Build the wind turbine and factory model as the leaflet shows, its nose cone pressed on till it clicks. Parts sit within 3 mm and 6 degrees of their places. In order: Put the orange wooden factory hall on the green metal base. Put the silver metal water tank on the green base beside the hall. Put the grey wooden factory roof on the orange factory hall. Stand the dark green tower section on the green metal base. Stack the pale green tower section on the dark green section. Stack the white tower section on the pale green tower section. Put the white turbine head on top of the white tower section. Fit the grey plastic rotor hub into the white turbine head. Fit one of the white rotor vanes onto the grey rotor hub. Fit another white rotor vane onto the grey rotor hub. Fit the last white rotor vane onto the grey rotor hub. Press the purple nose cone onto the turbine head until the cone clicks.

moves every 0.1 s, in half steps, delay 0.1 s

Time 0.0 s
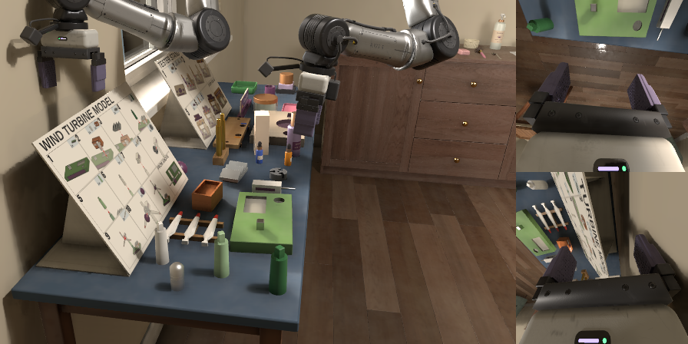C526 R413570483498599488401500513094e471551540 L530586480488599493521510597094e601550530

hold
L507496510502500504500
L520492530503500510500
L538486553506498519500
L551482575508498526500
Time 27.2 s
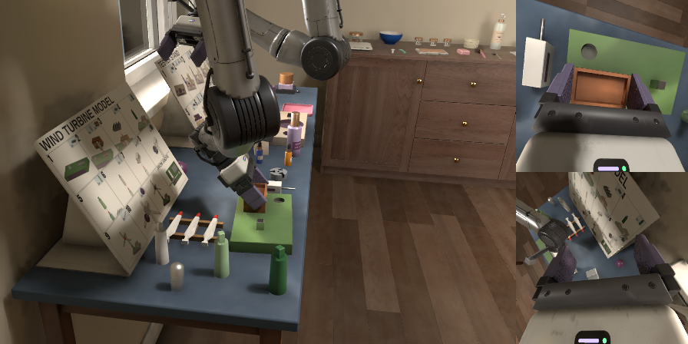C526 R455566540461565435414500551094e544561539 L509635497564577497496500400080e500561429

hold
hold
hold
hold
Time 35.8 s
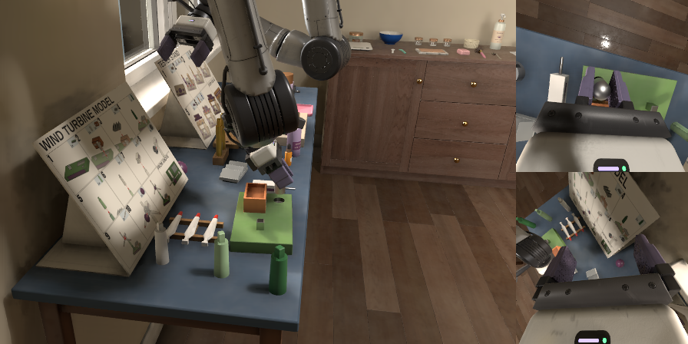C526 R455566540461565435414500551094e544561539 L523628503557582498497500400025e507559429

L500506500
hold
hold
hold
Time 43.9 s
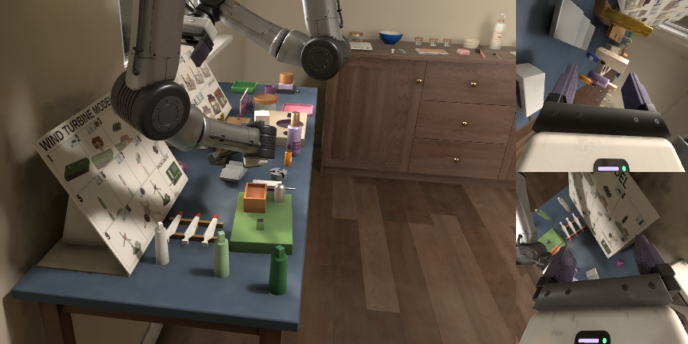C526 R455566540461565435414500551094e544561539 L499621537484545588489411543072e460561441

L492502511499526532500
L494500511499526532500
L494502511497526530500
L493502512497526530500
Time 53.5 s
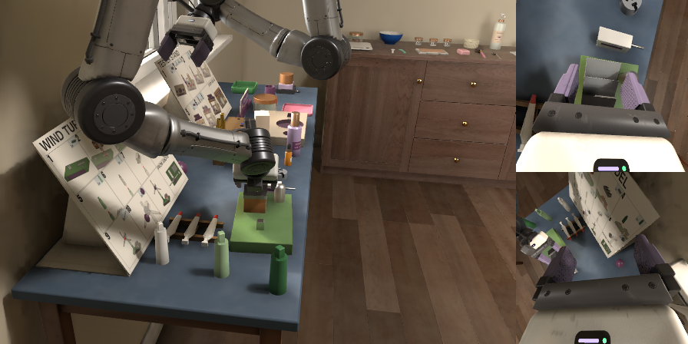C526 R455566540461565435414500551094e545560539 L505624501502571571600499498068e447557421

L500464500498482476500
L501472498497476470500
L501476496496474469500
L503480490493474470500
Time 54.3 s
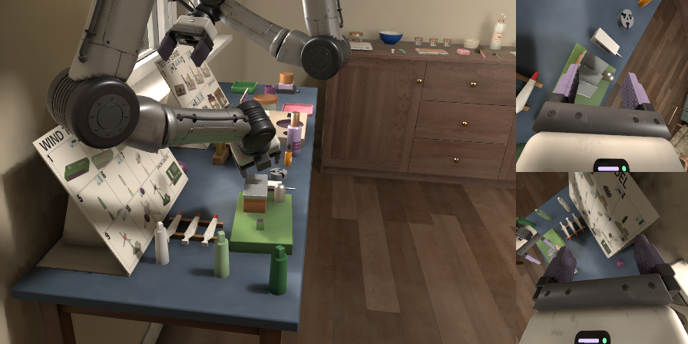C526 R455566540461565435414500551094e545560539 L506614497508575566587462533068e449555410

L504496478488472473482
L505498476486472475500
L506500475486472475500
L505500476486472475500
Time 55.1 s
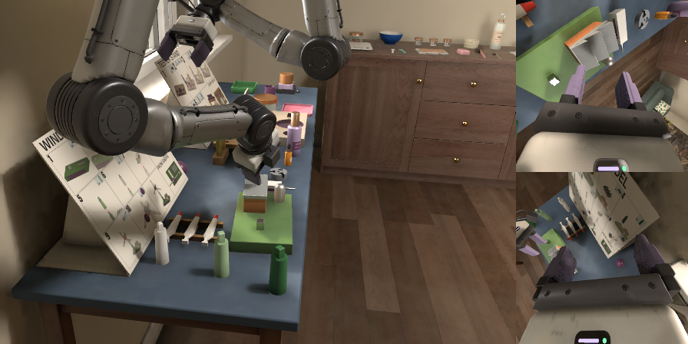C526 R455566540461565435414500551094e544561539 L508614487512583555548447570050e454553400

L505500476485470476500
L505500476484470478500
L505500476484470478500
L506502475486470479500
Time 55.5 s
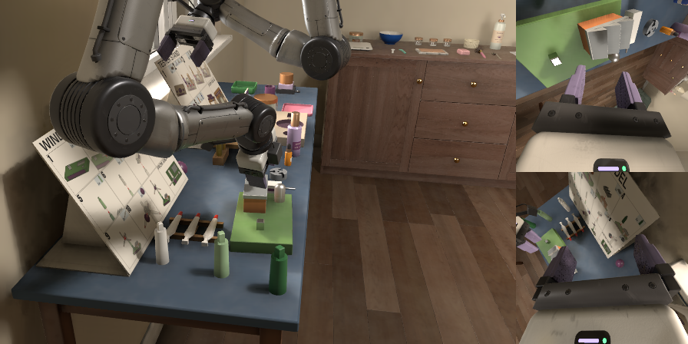C526 R455566540461565435414500551094e544561539 L509614482515586548522449583050e458552395

L504502475486470479500
L505500476484470478500
L507498478483470480500
L504500478484470481500
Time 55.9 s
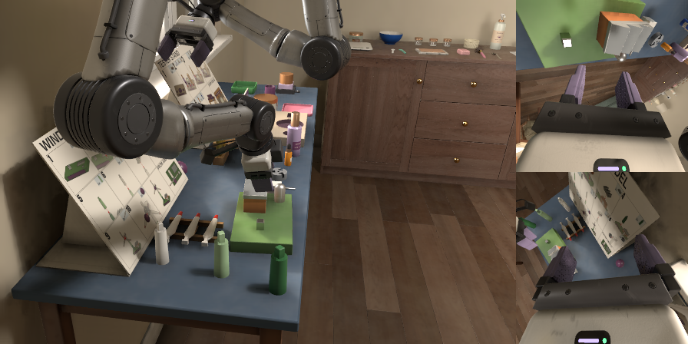C526 R455566540461565435414500551094e544561539 L510614477519589542496458591050e461550390

L505500476484468481500
L504500475483468482500
L505500476483468482500
L505500476483468482500
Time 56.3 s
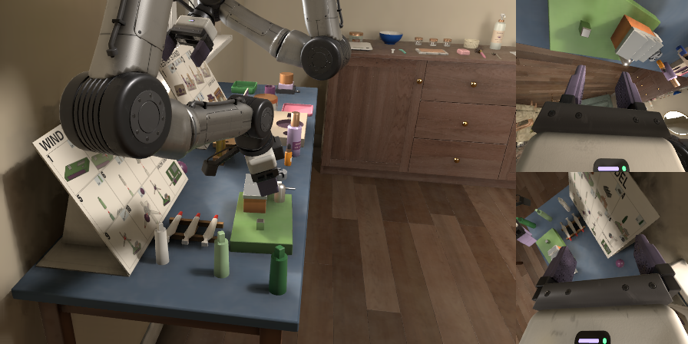C526 R455566540461565435414500551094e544561539 L511614472522591536470471591050e465549386

L505500476483468482500
L507500478483470482500
L505500476482468484500
L504500478482468484500
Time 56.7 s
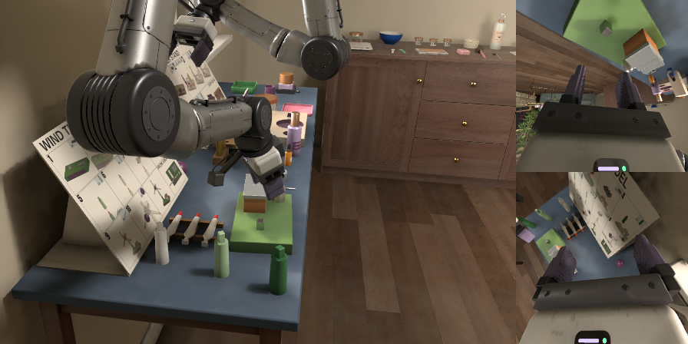C526 R455566540461565435414500551094e544561539 L512614467525592530447487584050e469547382

L505498476482468484500
L504498478482468484500
L506500479481468486500
L506500479481468486500
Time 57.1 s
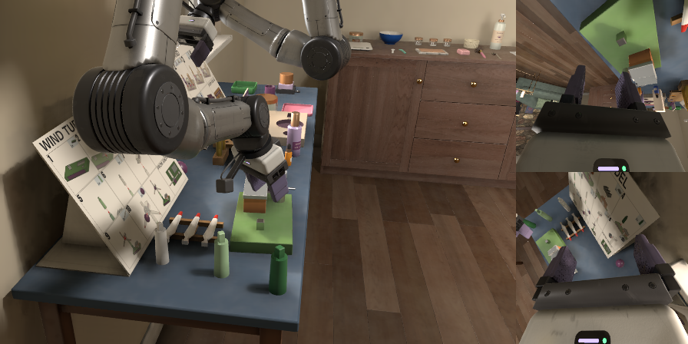C526 R455566540461565435414500551094e544561539 L513614463530592524428505570050e472545379

L507500478481468486500
L505500476482468487500
L504498478482466487500
L504498478481466488500
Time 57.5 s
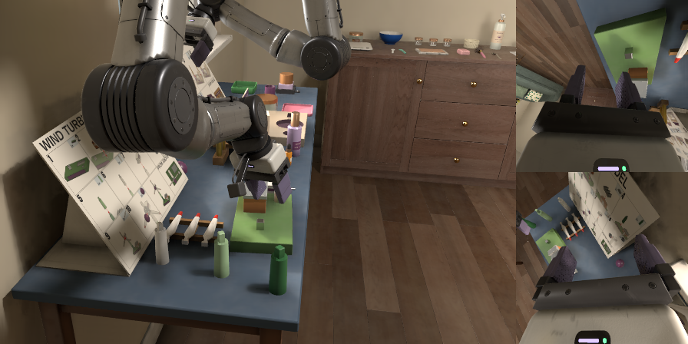C526 R455566540461565435414500551094e544561539 L514614458534592519415521549050e476543376

L506500479480468487500
L506500479480468487500
L506500479480468487500
L504498478481466488500
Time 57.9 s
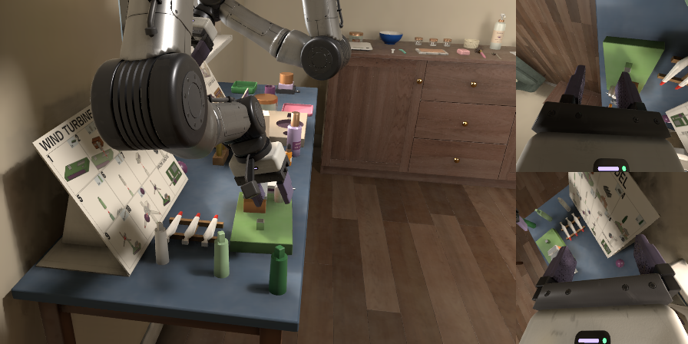C526 R455566540461565435414500551094e544561539 L516613454538591514409534524050e479541373

L504500481483470490500
L502500487488480493500
L501500496
hold
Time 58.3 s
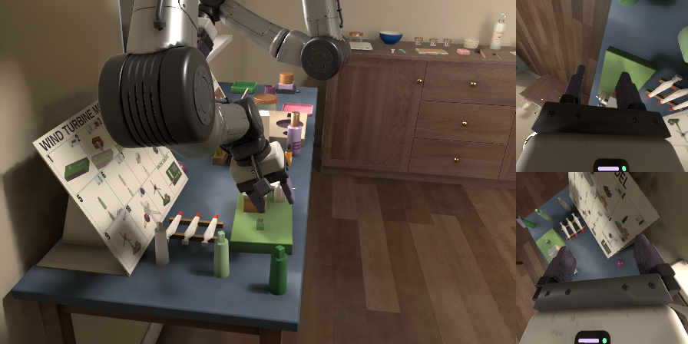C526 R455566540461565435414500551094e544561539 L516613451541590512409540507050e481539372

hold
L503500492492488497500
L505500484484474491500
L506498479480468490500
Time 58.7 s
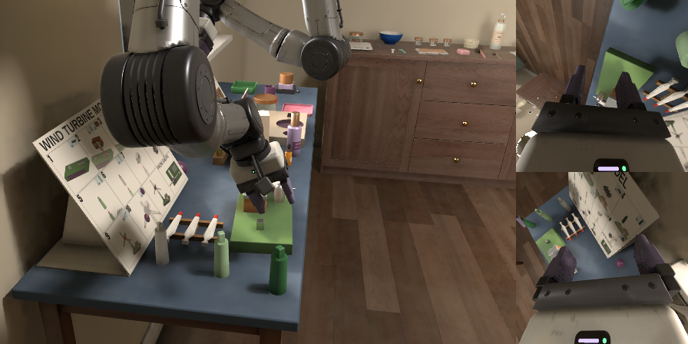C526 R455566540461565435414500551094e544561539 L517613449542590511410543497050e482538371

L503498480480466490500
L506498482480466490500
L504500481480466490500
L504500481480468490500
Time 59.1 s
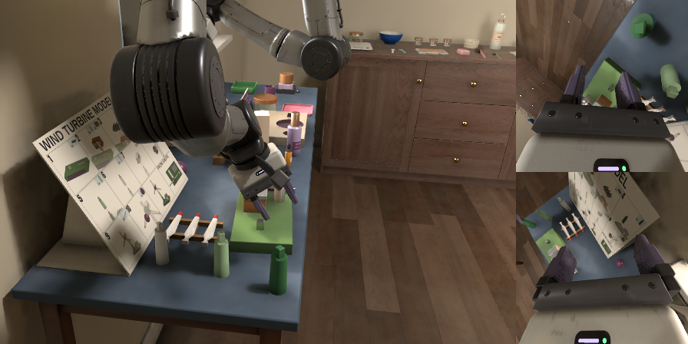C526 R455566540461565435414500551094e544561539 L517613445546588509417547469050e486536369

L504498481480468490500
L506498482480466490500
L503498482479466492500
L503500482479468492500
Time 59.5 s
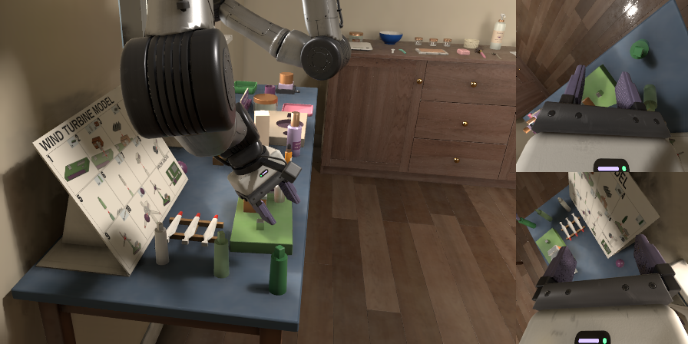C526 R455566540461565435414500551094e544561539 L518613441550586508431545443050e489533366

L505500484480468490500
L506500482480466490500
L504498481479466492500
L503498482479466492500
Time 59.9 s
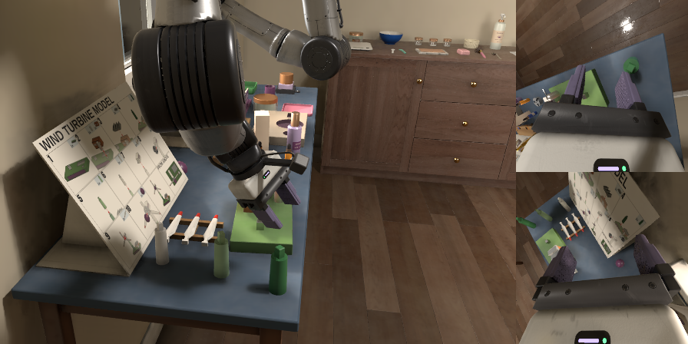C526 R455566540461565435414500551094e544561539 L519612438554584508451539422050e491531365

L504498485480468490500
L504500485480468490500e506490492
L505502484479466492500e508488493
L505502484479466492500
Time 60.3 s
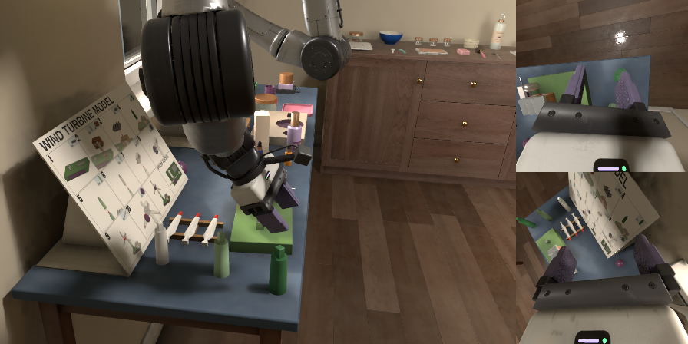C526 R455566540461565435414500551094e544561539 L520612434558581509474529408050e493528363

L505502484479466492500
L502504487480468493500
L502506487479468492500
L504510488479468492500
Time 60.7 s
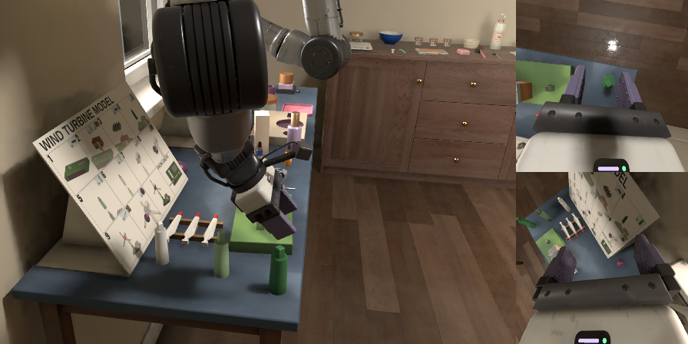C526 R455566540461565435414501551094e545560539 L521613431560579511498515401050e497526362

L504514491479468492500
L502514494482474491500
L501512496486480492500
L500506497492488494500
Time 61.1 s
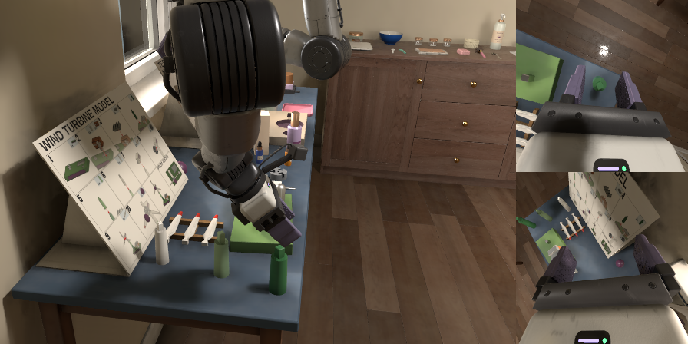C526 R455566540461565435414500551094e545560539 L521616430563577513518502402050e499526363

L501502498
hold
hold
hold
L500514500
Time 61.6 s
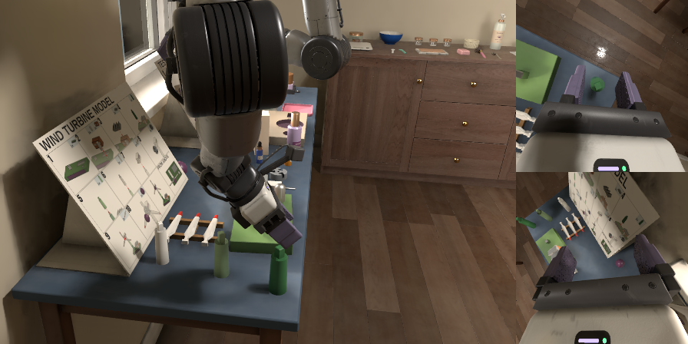C526 R455566540461565435414500551094e545560539 L521616430564576513520500402050e500526363

L499530502
L499546502499500502500
L499554502
L500556500500502500500
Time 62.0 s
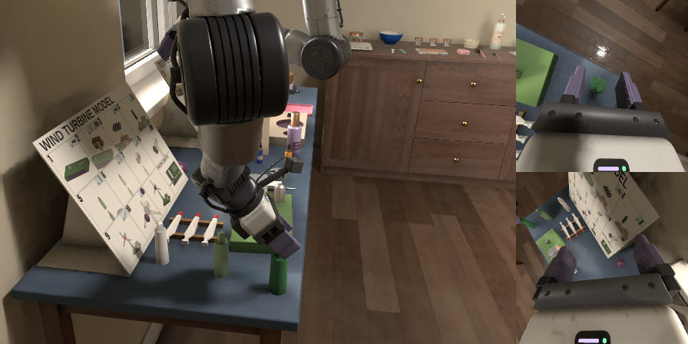C526 R455566540461565435414500551094e545560539 L521625430563577512520499402050e500531367

L498556499502502501500
L498546499
L500534500
L500518500
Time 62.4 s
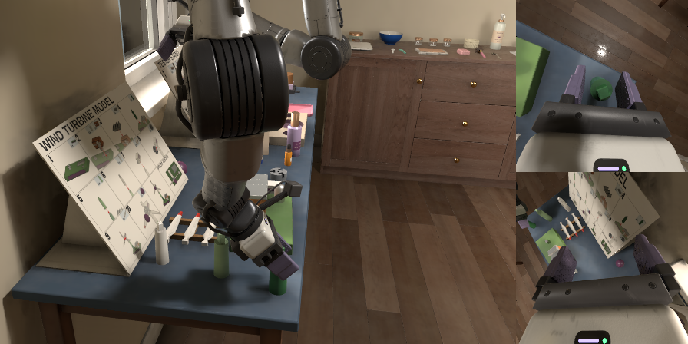C526 R455566540461565435414500551094e545560539 L521634430563577512519500402050e500536372

hold
L500500500
hold
L500500500500500500471
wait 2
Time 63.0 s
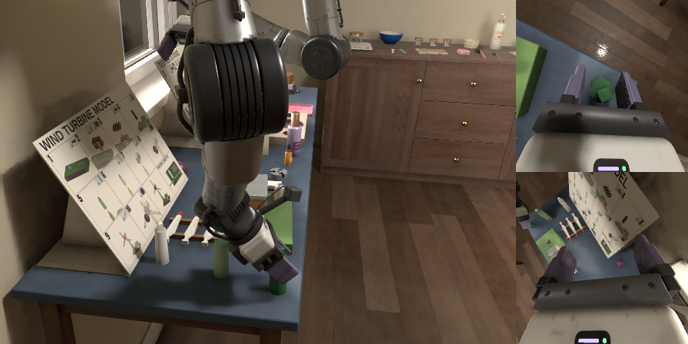C526 R455566540461565435414500551094e545560539 L521635430563577512519500402047e500537373

hold
hold
hold
L500496500500500500490
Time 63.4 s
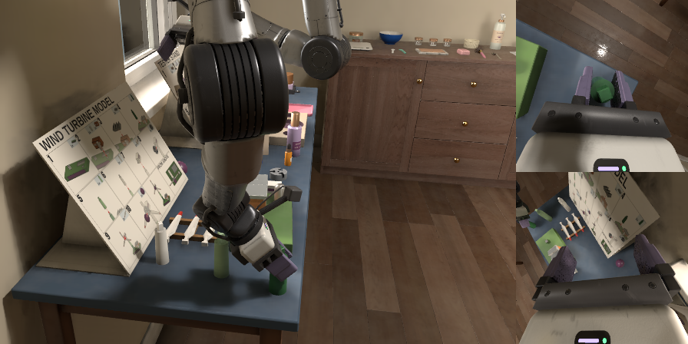C526 R455566540461565435414500551094e545560539 L521635430563577512519500402031e500537373

L499480502500500500490
L498462506500498500500
L494454521500486500500
L492454541500474500500
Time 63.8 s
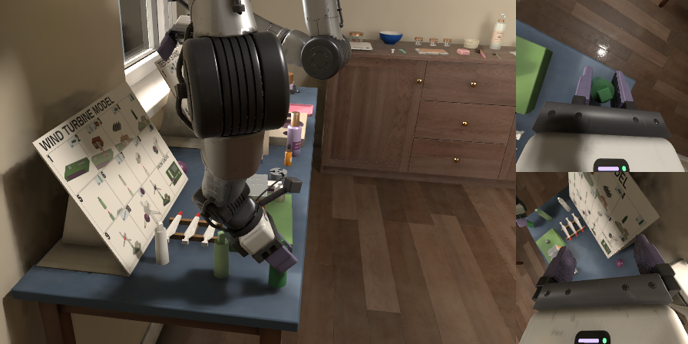C526 R455566540461565435414500551094e545560539 L520629431562577515523500403031e501533370

L489462559500466500500
L486470569500464500500
L483476572500464500500
L485476574500464500500
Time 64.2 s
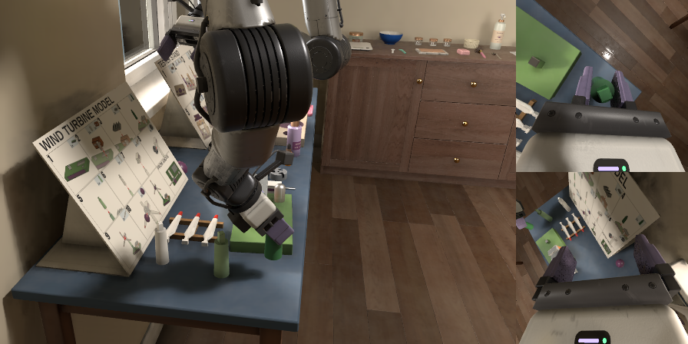C526 R455566540461565435414500551094e545560539 L518622445557577529546500411031e507533372

L483478572500462500500
L485478571502462501500
L483476570502464501500
L483476570500464500500
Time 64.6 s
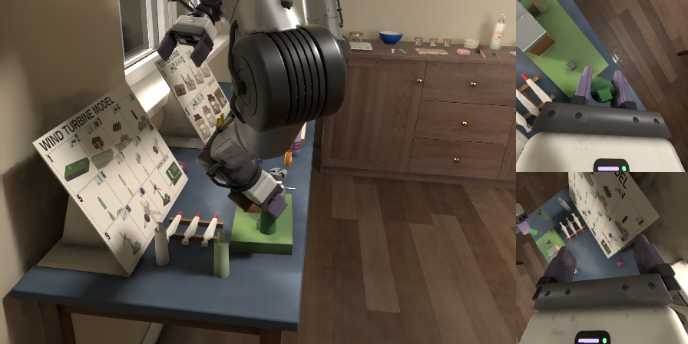C526 R455566540461565435414500551094e545560539 L514617460547577543568500426031e516534378

L482480571500464500500
L484488565500466500500
L487500548502474501500
L492512527500482500500
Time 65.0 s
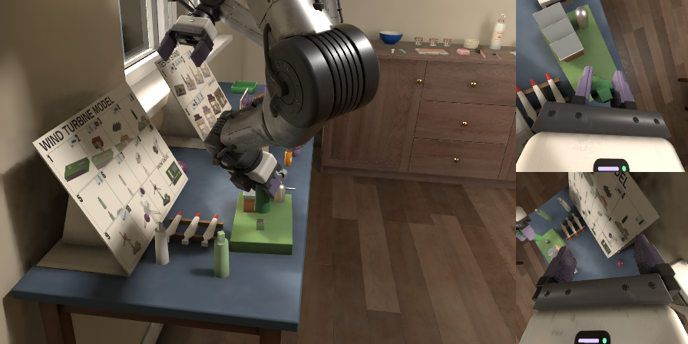C526 R455566541461565435414500551094e545560539 L511615473536577553583500444031e526535386

L496518512500490500500
L499516504
L500512500
L500510497
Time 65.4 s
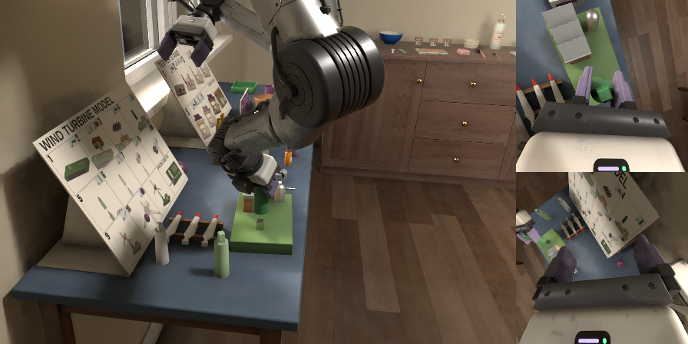C526 R455566540461565435414500551094e545560539 L510618474533577555585500448031e526537389

L500508500
hold
hold
hold
L500510500
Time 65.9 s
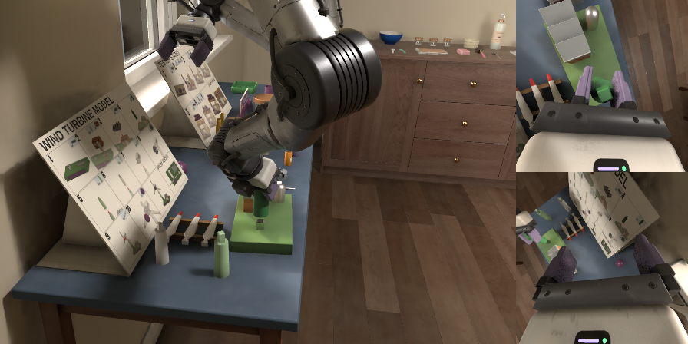C526 R455566540461565435414500551094e545560539 L510619474533577555585500448031e526537389

L498518499500498500500
L498518499
L500512500
L502510501
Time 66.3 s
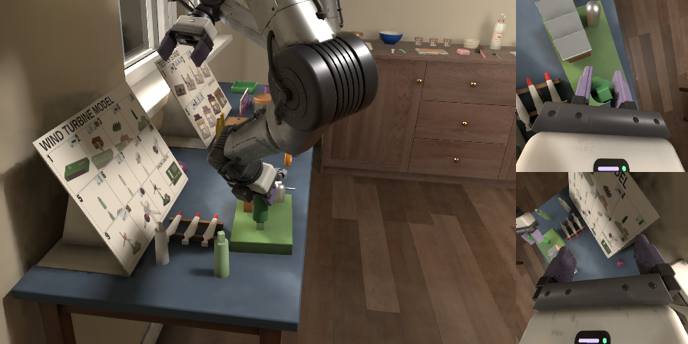C526 R455566540461565435414500551094e545560539 L510622474533577555586500449031e525538390

L500510500
L500512500
L500516500
L500516500
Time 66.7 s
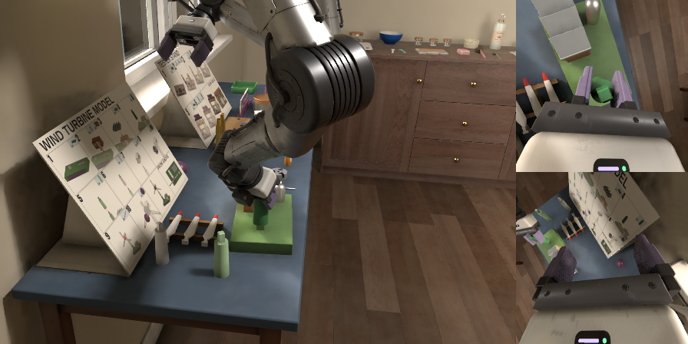C526 R455566540461565435414500551094e545560539 L510625474533577555586500449031e524539391

L500514500
L500514500
L500514500
L500510500
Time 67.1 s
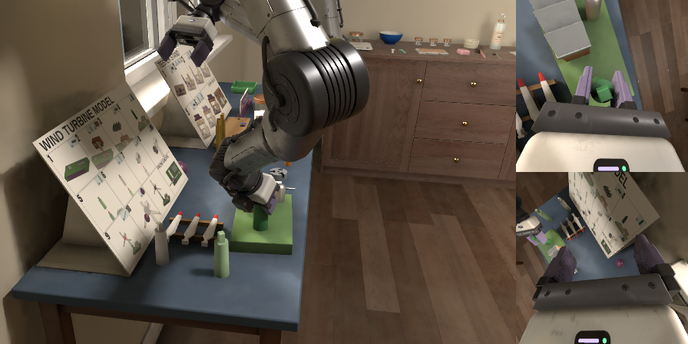C526 R455566540461565435414500551094e545560539 L510628474533577555586500449031e523541392

hold
hold
L500502500500500500516
hold
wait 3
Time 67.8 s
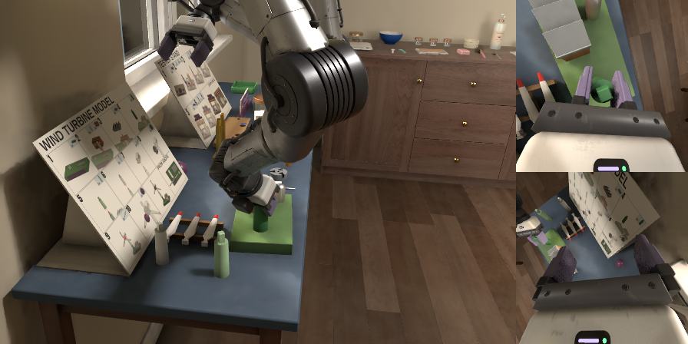C526 R455566540461565435414500551094e545560539 L510628474533577555586500449036e523541392

hold
hold
hold
L493484490
L484466475
